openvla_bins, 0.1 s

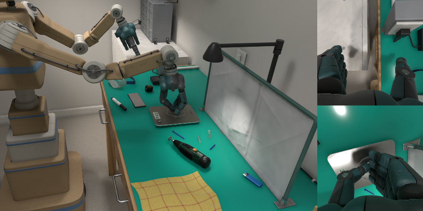R 78 3 1332, 12 85 51, 99 -12 -4, 0, tips 0 -13 180, 43 7 184, 14 7 184, -14 7 184, -43 7 184. L -159 -376 1811, 36 73 58, 29 50 -82, 156, tips 0 97 180, 43 -93 183, 14 -93 183, -14 -93 183, -43 -93 183. Camera 727, 5 -86 -51

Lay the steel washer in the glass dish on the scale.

128 127 127 128 128 128 0 128 120 130 128 136 129 128 136 129 128 136 129 128 136 129 128 128 128 128 128 128 255 128 128 128 128 128 128 128 128 128 128 128 128 128 128 128
